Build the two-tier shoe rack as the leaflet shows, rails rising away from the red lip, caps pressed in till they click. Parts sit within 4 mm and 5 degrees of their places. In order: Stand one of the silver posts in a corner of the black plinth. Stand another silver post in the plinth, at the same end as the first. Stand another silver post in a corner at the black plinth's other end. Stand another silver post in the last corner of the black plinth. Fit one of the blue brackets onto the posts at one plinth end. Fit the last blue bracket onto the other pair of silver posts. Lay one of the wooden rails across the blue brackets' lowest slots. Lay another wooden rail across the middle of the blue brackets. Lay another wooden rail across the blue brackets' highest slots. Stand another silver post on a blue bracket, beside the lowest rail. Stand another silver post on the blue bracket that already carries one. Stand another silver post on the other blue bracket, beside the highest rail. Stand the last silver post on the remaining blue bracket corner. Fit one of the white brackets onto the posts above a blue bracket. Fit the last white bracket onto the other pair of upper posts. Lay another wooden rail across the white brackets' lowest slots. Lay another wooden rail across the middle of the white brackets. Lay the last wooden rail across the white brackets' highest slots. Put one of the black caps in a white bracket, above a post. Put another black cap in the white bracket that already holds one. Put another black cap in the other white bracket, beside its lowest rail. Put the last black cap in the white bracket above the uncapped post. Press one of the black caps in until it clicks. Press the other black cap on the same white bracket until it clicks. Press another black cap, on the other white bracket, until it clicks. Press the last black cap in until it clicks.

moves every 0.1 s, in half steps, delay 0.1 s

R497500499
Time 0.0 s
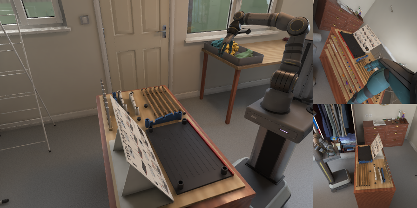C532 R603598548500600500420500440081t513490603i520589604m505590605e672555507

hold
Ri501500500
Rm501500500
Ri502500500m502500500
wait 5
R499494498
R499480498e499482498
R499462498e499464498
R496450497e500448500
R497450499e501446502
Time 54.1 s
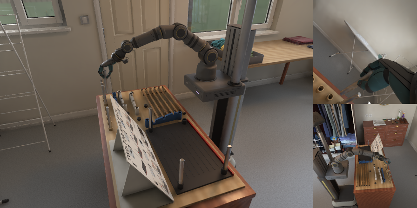C532 R424620523480598495405479475009t514531603i518552604m503553602e532562554

R647476517500508500500
R648486510499508498500
R648494501499508498500
R644498494
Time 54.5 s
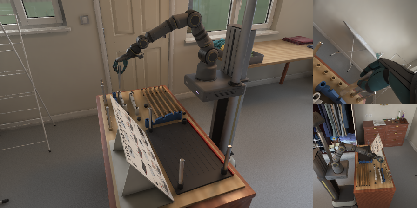C532 R446615526479598496405478479009t514531603i518552604m503553602e551547555

R640502485501506497500
R634506478501506497500
R633512470501508497500
R633516463499508498500
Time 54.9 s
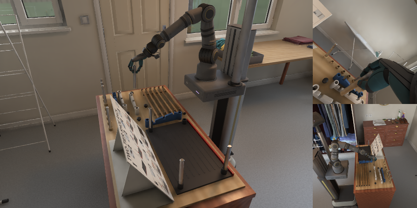C532 R468615524479598496404479482009t514531603i518552604m503553602e569540557

R633516454500508500500
R634516445501508502500
R631518435501508502500
R627520428501508502500
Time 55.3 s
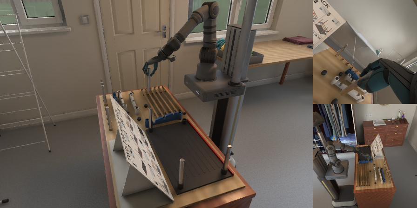C532 R490618518480598497403480486009t514531603i518552604m503553602e577539569

R622524422500506500500
R618526417500506500500
R614530410499506498500
R609532404499508498500
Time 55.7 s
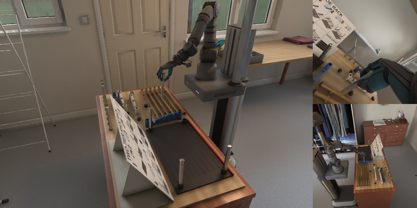C532 R509621506479598498403479490009t514531603i518552604m503553602e578539569

R602536399499508498500
R594538393500508500500
R581538402
R564536417500504500500
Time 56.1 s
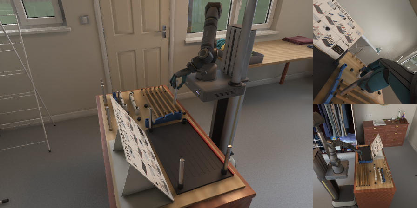C532 R526626490479598499402479494009t514531603i518552604m503553602e579539556

R543530438
R525524461499502498500
R512516479
hold
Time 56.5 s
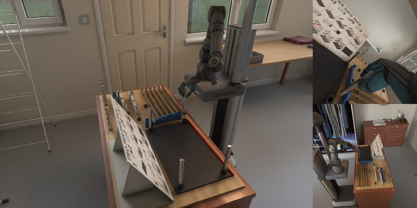C532 R535632478479598500402479496009t514531603i518552604m503553602e580543543

R499504498
hold
hold
hold
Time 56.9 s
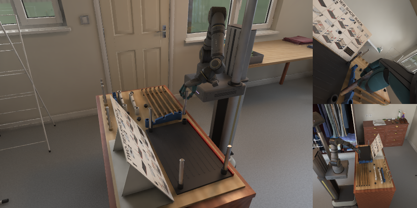C532 R536633477479598500402479496009t514531603i518552604m503553602e580543542

hold
hold
R496498502
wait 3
R497502504
R500518504497500495500
R501538506496500491500
R501548506496500491500
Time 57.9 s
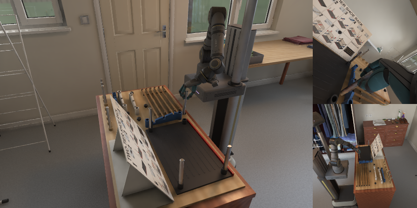C532 R535634477480598499402480496009t514531603i518552604m503553602e580543541

R500546504
R499536503498500496500
R498524501
R498514501
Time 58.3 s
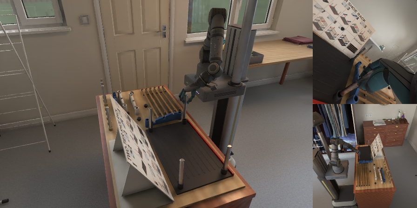C532 R536641478483599498401483496009t514531603i518552604m503553602e580545538

hold
hold
hold
hold
R499522503
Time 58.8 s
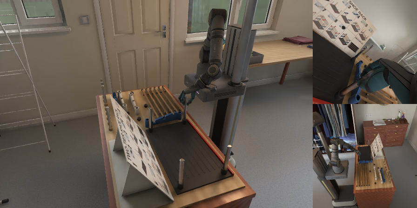C532 R536643478484599497401484497009t514531603i518552604m503553602e580545537

R499540503
R497542504
hold
hold
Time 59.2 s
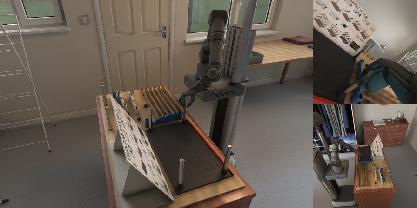C532 R536647478484599498401484497009t514531603i518552604m503553602e580547534

hold
hold
R498498501t500507498i500497499m500497499
R498496501t500502500i500499500m500499500
R498492501t500499500i500501500m500501500
